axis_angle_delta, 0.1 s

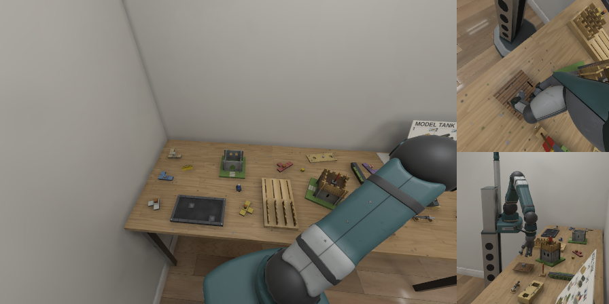R 198 -535 879, -16 -58 -80, 21 77 -60, 0, tips 48 38 101, 20 42 107, 6 43 74. Base. Camera 19 153 1552, 68 -17 -71, -24 -97 0

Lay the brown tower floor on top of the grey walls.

position: 0.0 -0.1 -2.1; rotation: -0.66 -0.66 0.36 0.4; thumb: 0.0 0.0 0.0; index: 0.0 -0.1 0.0; middle: 0.0 0.0 0.0
base: 0.0 0.0 0.0
